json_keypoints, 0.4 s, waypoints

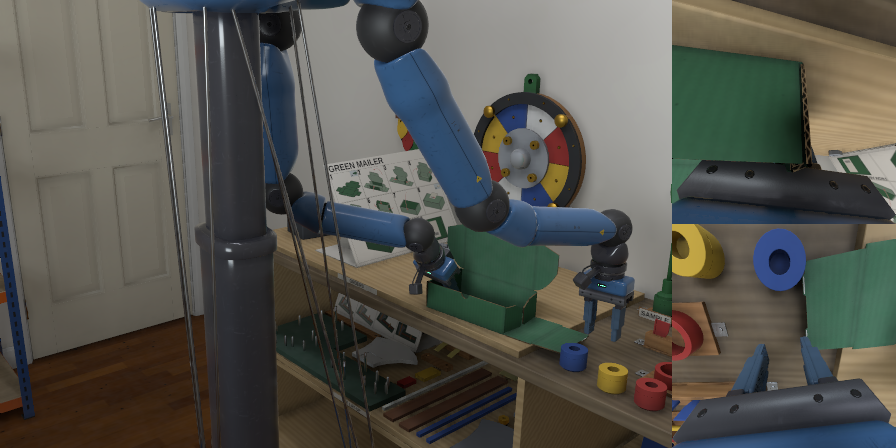R 570 -292 52, 1 -2 -100, -28 96 -2, 45. L 460 75 41, 60 20 -77, -21 97 9, 16. Base. Camera -583 -1170 685, 48 83 -29, 86 -50 0
{"right": {"points": [568.3, -289.8, 171.6, 578.7, -323.2, 52.3, 560.3, -260.3, 51.1]}, "left": {"points": [388.0, 50.8, 133.6, 456.2, 92.0, 42.2, 463.8, 57.3, 39.1]}, "base": [0.0, 0.0, 0.000]}

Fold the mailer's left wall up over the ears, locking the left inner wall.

{"right": {"points": [570.6, -289.6, 170.1, 580.6, -323.0, 50.7, 562.2, -260.2, 49.5]}, "left": {"points": [379.6, 56.4, 107.6, 453.5, 108.5, 24.8, 465.1, 59.6, 19.7]}, "base": [-0.1, 0.0, 0.000]}
